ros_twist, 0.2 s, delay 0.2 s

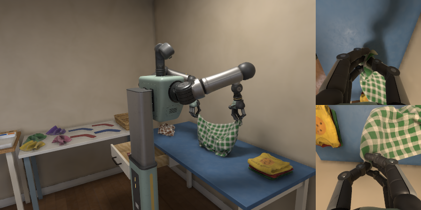R 596 -191 1121, 16 -1 -99, -9 100 -2, 0, tips 0 -4 142, 23 1 143, 0 13 147, -23 -1 142. L 508 182 1087, 12 0 -99, 99 -8 12, 1, tips 0 5 141, 23 -6 144, 0 -13 147, -23 -4 143. Base. Camera -647 -1148 1559, 49 84 -21, 86 -51 -5

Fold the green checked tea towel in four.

right_twist: {linear: {x: 0.010, y: -0.054, z: 0.097}, angular: {x: -0.01, y: -0.08, z: 0.09}}
right_gripper: {position: 0.000}
right_thumb: {thumb_x: 0.000, thumb_y: 0.000, thumb_z: 0.000}
right_index: {index_x: 0.000, index_y: 0.000, index_z: 0.000}
right_middle: {middle_x: 0.000, middle_y: 0.000, middle_z: 0.000}
right_ring: {ring_x: 0.000, ring_y: 0.000, ring_z: 0.000}
left_twist: {linear: {x: 0.077, y: 0.012, z: 0.130}, angular: {x: 0.04, y: -0.13, z: -0.19}}
left_gripper: {position: 0.000}
left_thumb: {thumb_x: 0.000, thumb_y: 0.000, thumb_z: 0.000}
left_index: {index_x: 0.000, index_y: 0.000, index_z: 0.000}
left_middle: {middle_x: 0.000, middle_y: 0.000, middle_z: 0.000}
left_ring: {ring_x: 0.000, ring_y: 0.000, ring_z: 0.000}
cmd_vel: {linear: {x: 0.000, y: 0.000}, angular: {z: 0.00}}
